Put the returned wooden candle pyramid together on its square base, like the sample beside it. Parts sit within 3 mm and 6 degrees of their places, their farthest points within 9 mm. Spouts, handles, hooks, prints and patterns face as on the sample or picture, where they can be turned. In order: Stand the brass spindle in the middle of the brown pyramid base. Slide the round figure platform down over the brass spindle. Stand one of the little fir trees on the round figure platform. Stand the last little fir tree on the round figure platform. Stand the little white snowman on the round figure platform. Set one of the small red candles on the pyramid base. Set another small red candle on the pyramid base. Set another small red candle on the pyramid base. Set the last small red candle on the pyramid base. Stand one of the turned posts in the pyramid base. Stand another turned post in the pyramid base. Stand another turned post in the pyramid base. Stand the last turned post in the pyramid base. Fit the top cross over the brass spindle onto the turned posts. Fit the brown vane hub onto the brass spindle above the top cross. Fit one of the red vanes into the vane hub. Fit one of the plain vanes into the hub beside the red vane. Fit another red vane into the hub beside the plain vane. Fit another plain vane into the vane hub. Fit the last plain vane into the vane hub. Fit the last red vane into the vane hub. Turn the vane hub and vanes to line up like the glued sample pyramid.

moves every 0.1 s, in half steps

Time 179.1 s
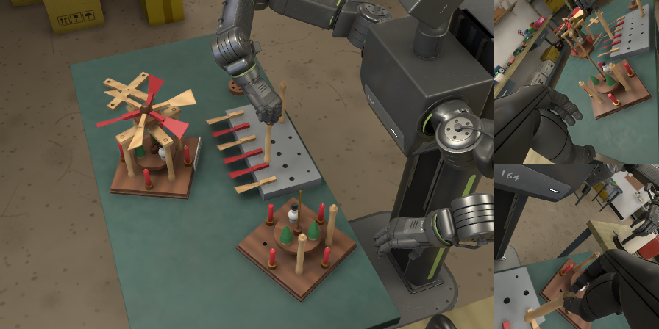C549 R510749496501600501577500436000t513531604i514549605m506538554r491535548l482535544e504713580 L573743404500600500591500458036t512485604i518437605m503436605r490436602l477434592e664707409

R452480378498510501500e482486379
R460488376498512501500e489490377
R477504374498512501500e497498379
R496520375498512501500e504502383
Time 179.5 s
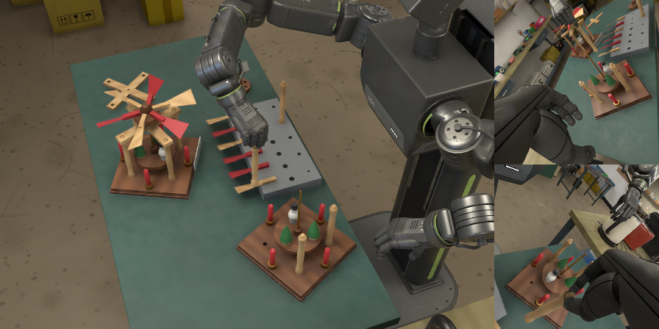C549 R503746474501600501572500431000t513531604i514549605m506538554r491535548l482535544e501711559 L573743404500600500591500458036t512485604i518437605m503436605r490436602l477434592e664707409

R518536378499512502500
R532548386498512501500
R535556406498510501500
R532558428498508501500
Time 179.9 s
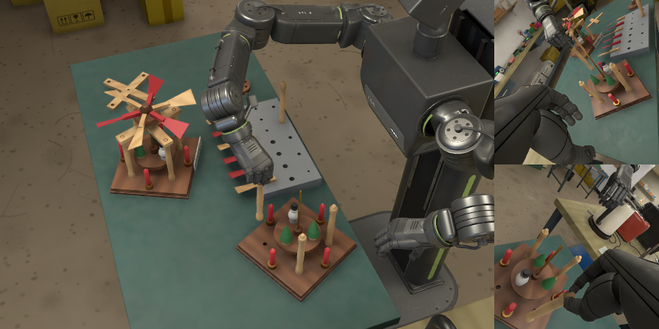C549 R507754454501600501568500426000t513531604i514549605m506538554r491535548l482535544e503714541 L573743404500600500591500458036t512485604i518437605m503436605r490436602l477434592e664707409

R520554456
R512548478
R503532495
R502516501
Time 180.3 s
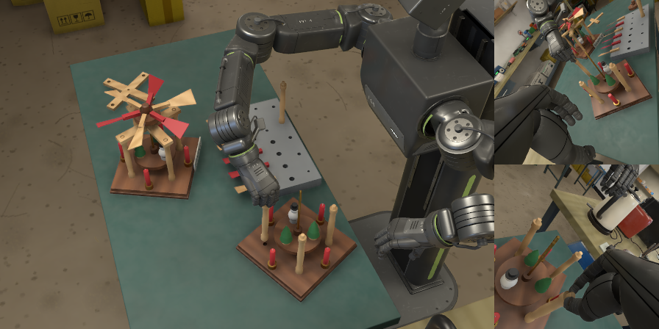C549 R509762448501600501566500425000t513531604i514549605m506538554r491535548l482535544e504718536 L573743404500600500591500458036t512485604i518437605m503436605r490436602l477434592e664707409

hold
hold
hold
R500504506496500499500
